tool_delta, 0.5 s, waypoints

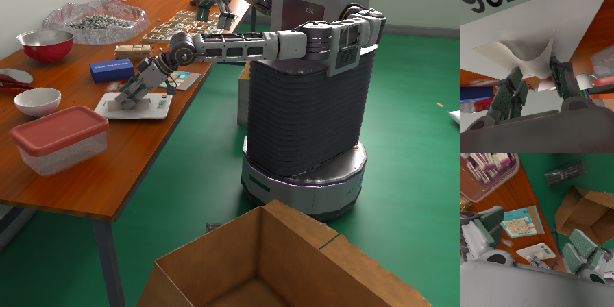R -58 442 1505, -23 95 -19, 64 0 -77, 112. L -304 571 1198, -76 65 -1, 2 1 -100, 51. Camera 1359, 1 54 84, 100 -1 0

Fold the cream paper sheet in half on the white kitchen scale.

R500499500501501500501 L503500500500501501484
